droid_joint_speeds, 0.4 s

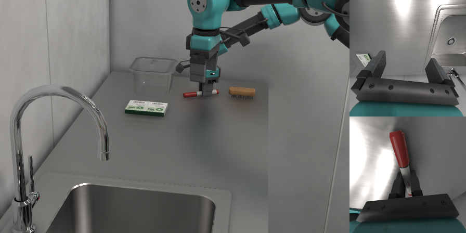R joints -5 51 74 -23 59 -24, 757 -245 13, 0 0 -100, 66 -75 0, 15. L joints -14 24 84 -20 77 19, 618 255 272, 0 0 -100, 0 100 0, 94. Camera 200 1653 779, 31 -86 -40, -94 -35 3

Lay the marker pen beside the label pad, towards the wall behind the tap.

[-0.02, -0.03, -0.03, 0.01, 0.06, -0.01, 1.00, 0.00, 0.00, 0.00, 0.00, 0.00, 0.00, 0.00]
